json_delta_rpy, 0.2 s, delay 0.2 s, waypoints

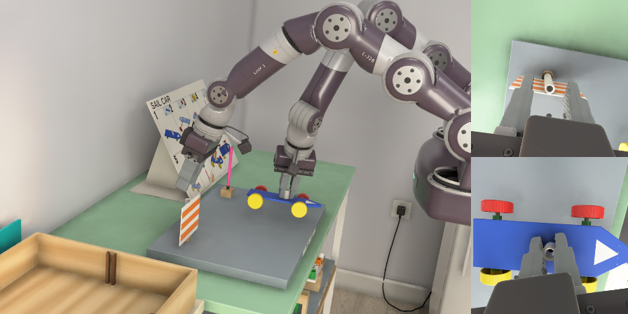R 448 -28 104, 16 -28 -95, -94 -34 -6, 15. L 629 204 169, 31 0 -95, 1 -100 0, 36. Base. Camera 153 1425 642, 28 -91 -30, -95 -31 9

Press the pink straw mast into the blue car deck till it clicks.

{"right": {"position": {"x": 4.1, "y": 6.4, "z": -17.9}, "rotation": {"roll": -5.0, "pitch": 1.0, "yaw": 2.0}, "grip": 0.00}, "left": {"position": {"x": 0.0, "y": -0.4, "z": -0.1}}, "base": {"forward": -0.1, "left": 0.0, "turn_left": 0.0}}
